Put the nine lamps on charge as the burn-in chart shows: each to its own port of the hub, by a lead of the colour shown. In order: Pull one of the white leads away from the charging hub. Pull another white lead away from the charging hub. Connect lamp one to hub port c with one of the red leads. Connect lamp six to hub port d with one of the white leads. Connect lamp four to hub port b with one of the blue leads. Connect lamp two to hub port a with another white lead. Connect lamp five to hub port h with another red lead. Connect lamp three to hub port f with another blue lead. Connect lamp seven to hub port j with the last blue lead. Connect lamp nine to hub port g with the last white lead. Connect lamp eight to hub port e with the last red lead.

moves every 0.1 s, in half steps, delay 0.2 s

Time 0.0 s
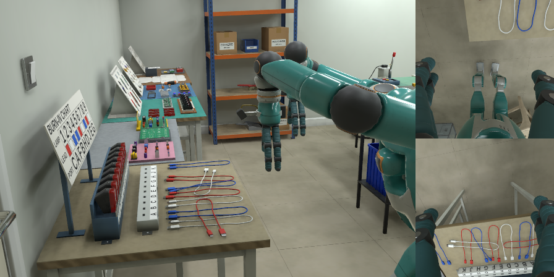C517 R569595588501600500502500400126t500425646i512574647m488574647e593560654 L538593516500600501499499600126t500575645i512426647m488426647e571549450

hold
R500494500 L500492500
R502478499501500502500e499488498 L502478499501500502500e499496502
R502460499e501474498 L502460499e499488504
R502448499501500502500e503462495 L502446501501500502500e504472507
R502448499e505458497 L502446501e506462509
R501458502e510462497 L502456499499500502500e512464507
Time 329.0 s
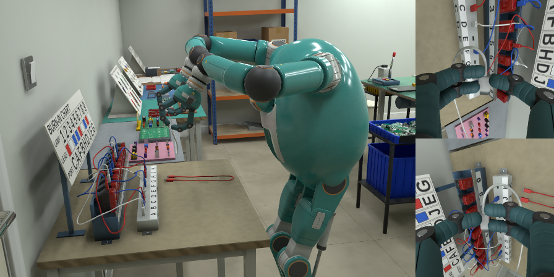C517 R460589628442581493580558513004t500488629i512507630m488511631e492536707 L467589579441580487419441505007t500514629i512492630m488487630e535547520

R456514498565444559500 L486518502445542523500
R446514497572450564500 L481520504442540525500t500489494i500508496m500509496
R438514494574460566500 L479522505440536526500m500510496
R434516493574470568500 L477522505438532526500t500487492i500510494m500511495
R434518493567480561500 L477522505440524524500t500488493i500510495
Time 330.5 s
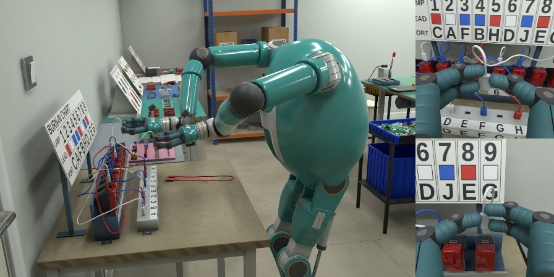C517 R419602624401498486487495599004t500488629i512507630m488511631e492548680 L453600581403510478478503598007t500514630i512492631m488487631e525559530

hold
hold
hold
R500506502500502500500
R502512502500506500500
R504514501
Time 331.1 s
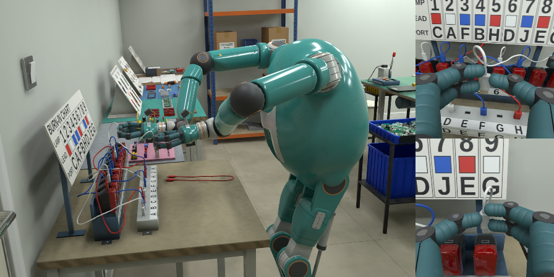C517 R416606624401498487487494599004t500488629i512507630m488511631e493552679 L453600581403510478478503598007t500514630i512492631m488487631e525559530

R502514500500504500500
R500512500
R500510500
R500508500
R500508500
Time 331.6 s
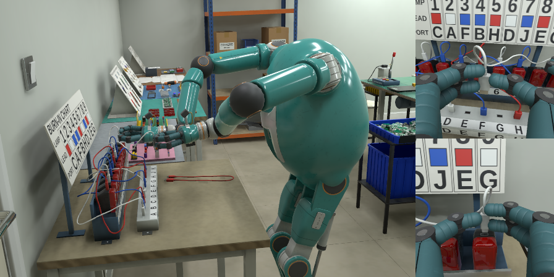C517 R416609624400498490490495599004t500488629i512507630m488511631e493555678 L453600581403510478478503598007t500514630i512492631m488487631e525559530

hold
hold
hold
R500504500500498500500
R500504500500494500500
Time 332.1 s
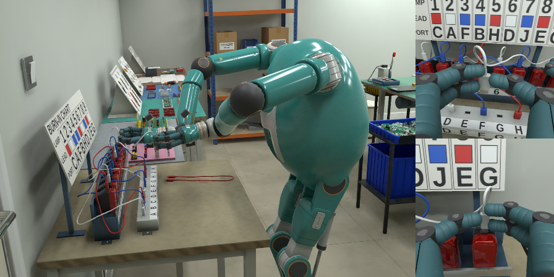C517 R416610624400498490490494599004t500488629i512508630m488511631e494556677 L453600581403510478478503598007t500514630i512492631m488487631e526559530

R500506500
R502508500500502502500
R502510500500508502500
R500512500500510498500
R500514500499506494500
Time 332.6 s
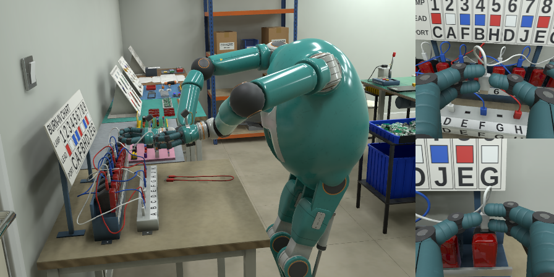C517 R416610624401497490490494599004t500488629i512508631m488511631e494557678 L453600581403510478478503598007t500514630i512492631m488487631e526559530

R500516502501498494500
R500516502501492496500
R500518502500490500500
R500514502
R500514502500502500500
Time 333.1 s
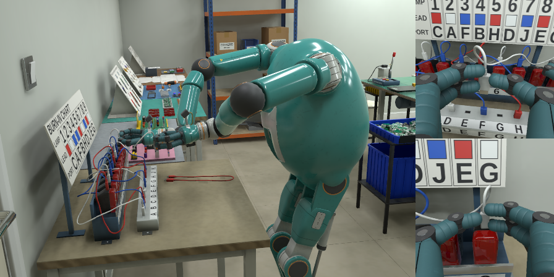C517 R416612624401499489489495599004t500488629i512508631m488511631e494558677 L453600581403511478478503598007t500514630i512492631m488487631e526559530

R500514500500506498500
hold
hold
R500508500t500514491 L497502504
R500502500t500509494i500494495m500491495 L495506507
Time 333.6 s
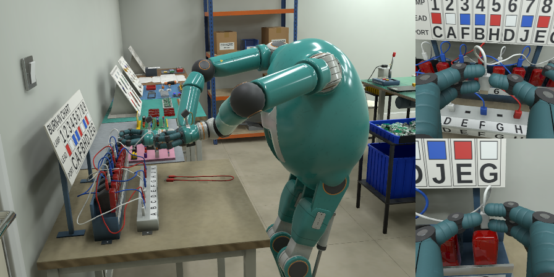C517 R416612624400498490491495599004t500488629i512508631m488511631e494559677 L454600581403510478478503598007t500514630i512492631m488487631e526559530

R500500500t500501498i500503498m500499498 L495510507
Rt500494501i500509500m500505500 L495510507498500500500
R502500500t500493501i500509500m500506500 L495514509
R504498501t500493501i500507501m500506500e501494494 L494516511
R508496501t500497500 L495518509
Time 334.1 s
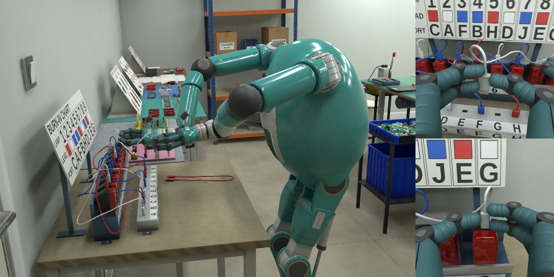C517 R416612624400499490490495599011t500485629i512513630m488514631e494558677 L452602583403510478478503598007t500514630i512492631m488487631e524561531

R516496500m500501500 L495518509
R526494501t500501500 L492520511
R534490502 L492520511
R537486507 L493522509
R539484511498500498500 L493522509
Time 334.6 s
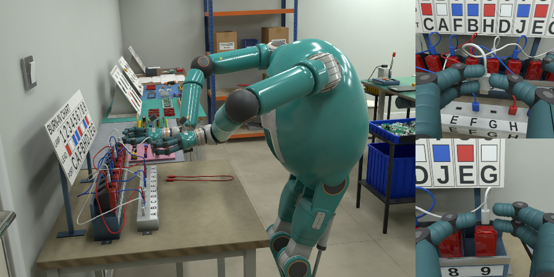C517 R421610624400499490490495599019t500481629i512517630m488518631e493555677 L451607586403510478478503597007t500514630i512492631m488487631e522565535

R542480520493500493500 L493524509
R543474528489500490500 L493524507
R544472534485502488500 L493522507
R543472538482502483500 L491522505
R543474542480502481500 L490524503
